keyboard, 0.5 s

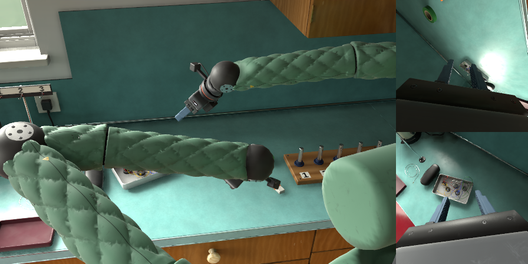R -50 653 1083, -57 74 34, 51 0 86, 61. L 86 722 874, -18 69 71, -69 43 -59, 40. Camera 889, -1 56 83, 100 2 0

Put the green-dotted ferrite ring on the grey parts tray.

esc
